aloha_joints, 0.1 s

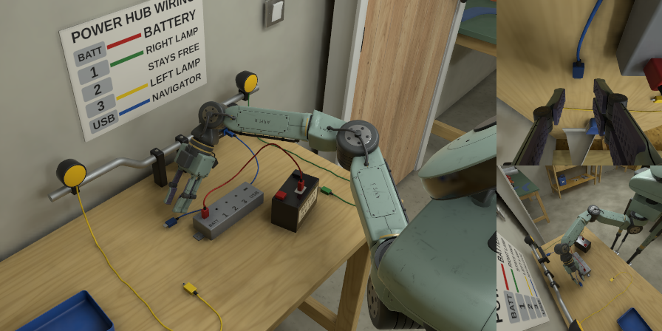R joints 45 109 -99 74 -34 72 110, 830 62 918, 0 61 -79, -100 0 0, 36. Torso joints 590. Camera 19 647 1823, 54 -57 -62, -72 -69 0
[0.788, 1.900, -1.730, 1.285, -0.594, 1.251, 1.913, 0.30, 0.590]

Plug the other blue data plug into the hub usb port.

[0.800, 1.895, -1.744, 1.321, -0.604, 1.199, 1.942, 0.27, 0.590]
